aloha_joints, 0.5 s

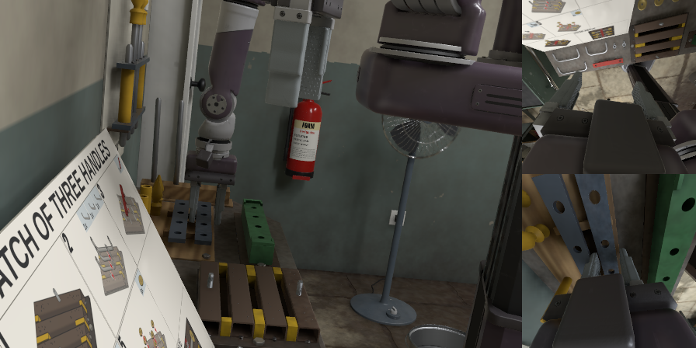R joints -18 72 15 87 3 6 83, 419 -70 27, 0 1 -100, -93 -38 0, 38. L joints 65 3 14 136 1 25 -66, 165 409 336, 1 0 -100, 0 -100 0, 94. Torso joints 931. Camera 33 987 386, 25 -94 -23, -95 -29 13
[1.135, 0.060, 0.252, 2.378, 0.015, 0.443, -1.148, 1.00, -0.316, 1.251, 0.256, 1.523, 0.050, 0.106, 1.452, 0.40, 0.931]

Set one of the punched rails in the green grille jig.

[1.137, 0.060, 0.252, 2.379, 0.016, 0.442, -1.152, 1.00, -0.316, 1.215, 0.258, 1.552, 0.041, 0.113, 1.462, 0.00, 0.931]
